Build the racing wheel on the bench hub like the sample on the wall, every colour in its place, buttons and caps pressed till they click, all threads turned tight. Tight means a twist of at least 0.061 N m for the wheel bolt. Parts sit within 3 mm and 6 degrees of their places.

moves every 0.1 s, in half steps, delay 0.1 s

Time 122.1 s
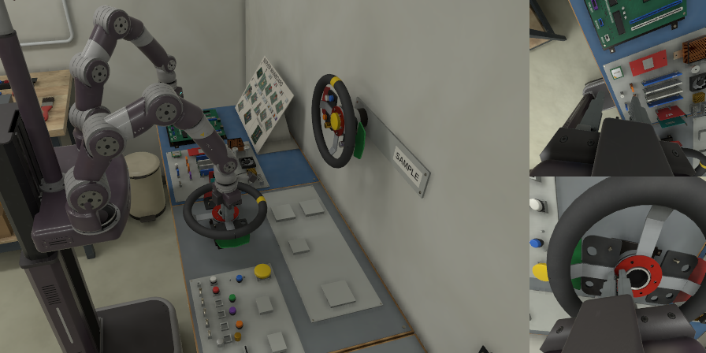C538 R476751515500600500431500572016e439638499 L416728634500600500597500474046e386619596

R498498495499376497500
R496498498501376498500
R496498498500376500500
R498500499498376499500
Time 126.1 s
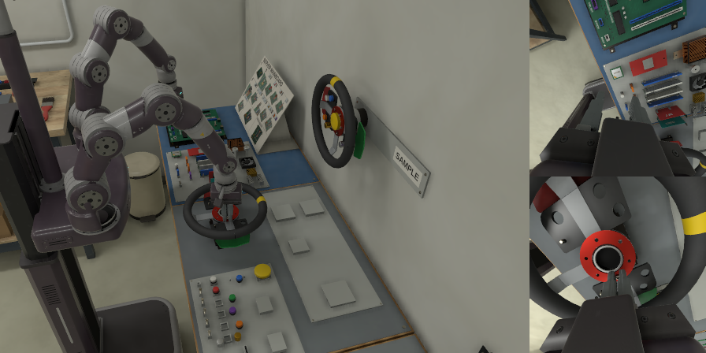C538 R476751515500600500599500488007e438638499 L416728634500600500597500474046e386619596

R501498498500614500500
R501498498500614500500
R501498498500610500500
R501498498502584501500
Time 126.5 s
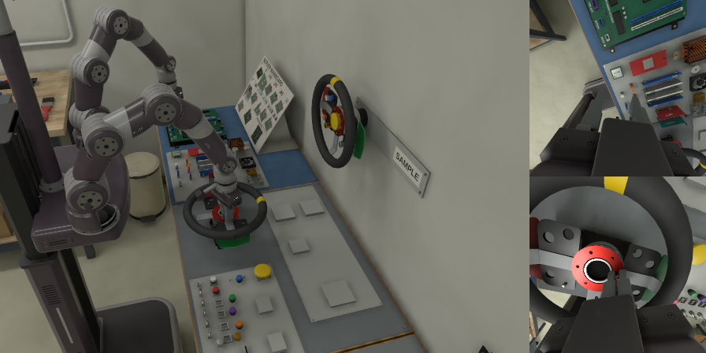C538 R475751515500600499551499414007e438638499 L416728634500600500597500474046e386619596

R501498498501556498500
R502498496501542498500
R502498496501540498500
R502498496500538500500
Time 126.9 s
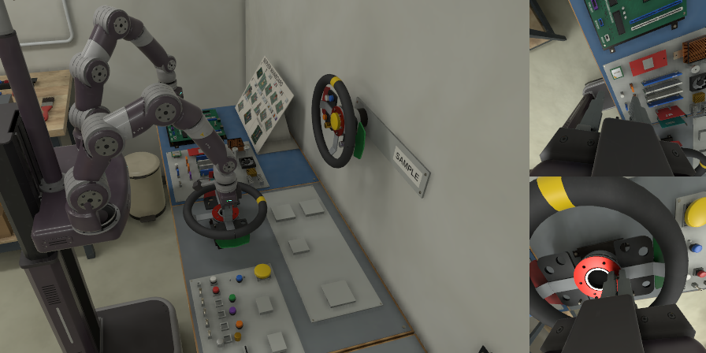C538 R476751515500600500517500401007e438638499 L416728634500600500597500474046e386619596

R502498496500538500500
R500498496500538500500
R500498496501538498500
R500498496500538500500
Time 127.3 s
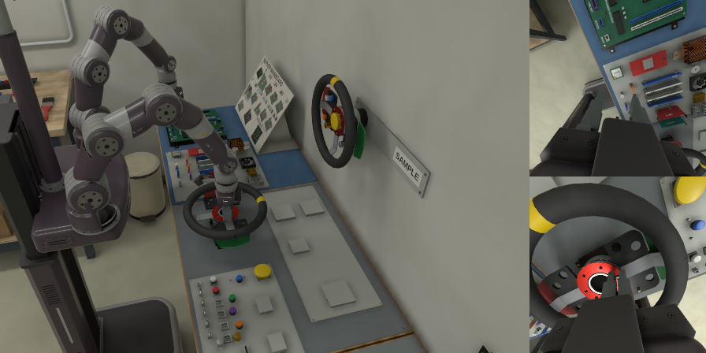C538 R476751515500600500493500400007e439638499 L416728634500600500597500474046e386619596

R499498497500538500500
R499498497500538500500
R499498497500542500500
R497498497500568500500
